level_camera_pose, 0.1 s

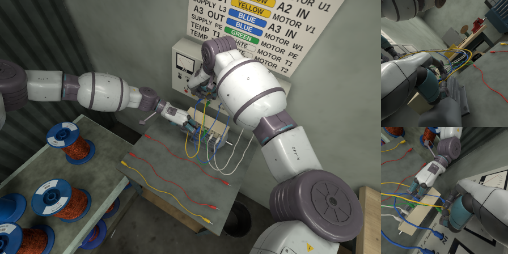R 119 588 516, 48 87 3, -78 42 46, 0, tips 26 46 133, 28 66 135, 9 54 84. L 65 745 449, 61 79 -5, -71 57 41, 0, tips 26 -48 132, 34 -66 134, 8 -55 84. Base. Camera 879, 7 85 53, 100 -8 0
R530647379548587503422542546000t500500500i500500500m500500500 L516686362561579495429557541000t500500500i500500500m500500500 B500500500

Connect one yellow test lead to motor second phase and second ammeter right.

R531648382548588502422542546000t501515493i503488493m500500497 L518687365561579495429557541000t500487494i497511493m500500497
